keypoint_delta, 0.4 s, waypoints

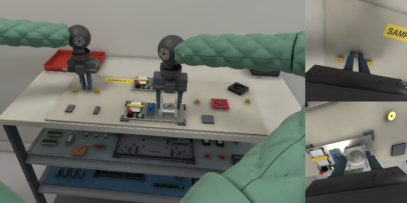R 59 520 718, -1 100 0, 100 1 -8, 59. L -266 545 882, 0 100 0, 100 0 -10, 15. Camera 569, 0 58 82, 100 -1 0

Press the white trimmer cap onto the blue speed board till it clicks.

R500501500486501501516500499 L500500500492500501508500499
